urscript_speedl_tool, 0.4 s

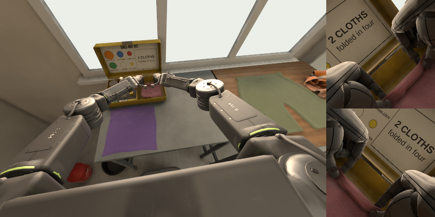R -59 568 607, -19 95 25, -34 -30 89, 0, tips 13 31 105, 14 45 105, 5 38 54, -8 35 48, -18 35 44. L -147 569 593, 11 95 29, -6 30 -95, 0, tips 14 -35 104, 14 -49 105, 6 -37 54, -8 -35 48, -18 -35 43. Base. Head -9 56. Camera 595, 0 83 55, 100 0 0

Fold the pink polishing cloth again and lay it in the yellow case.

speedl(in_tool([0.000, 0.000, -0.004, 0.00, 0.00, 0.00]), a=5) # right
rq_move(213) # right
set_thumb([-0.002, -0.048, 0.005]) # right
set_index([-0.005, 0.051, 0.006]) # right
set_middle([0.000, -0.004, 0.016]) # right
set_ring([0.001, -0.003, 0.012]) # right
set_little([-0.002, 0.000, 0.008]) # right
speedl(in_tool([0.002, -0.001, -0.005, 0.00, 0.00, 0.00]), a=5) # left
rq_move(210) # left
set_thumb([-0.003, 0.049, 0.007]) # left
set_index([-0.004, -0.037, 0.005]) # left
set_middle([0.000, -0.001, 0.009]) # left
set_ring([0.000, 0.004, 0.009]) # left
set_little([-0.001, 0.002, 0.008]) # left
set_base([0.000, 0.000, 0.000])
set_head([0.00, 0.00])
